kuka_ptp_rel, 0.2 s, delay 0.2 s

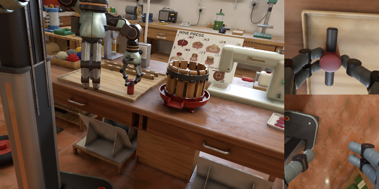R joints -30 5 138 -2 -108 75, 246 -268 279, 0 -10 -100, 29 -95 9, 54, tips 0 -36 145, 12 35 147, -12 35 147. L joints -27 7 99 7 -71 -17, 241 275 75, 0 0 -100, -95 31 0, 25, tips 0 21 145, 12 -20 146, -12 -21 146. Torso joints 945. Base. Camera 425 -751 470, -11 91 -41, 99 15 8

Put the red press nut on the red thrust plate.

R: PTP_REL {A1 0.10, A2 -0.26, A3 -0.07, A4 -0.26, A5 -0.05, A6 -0.22}
R: GRIP(54.2)
L: PTP_REL {A1 -0.05, A2 3.17, A3 6.97, A4 2.63, A5 -6.73, A6 1.98}
L: GRIP(9.6)
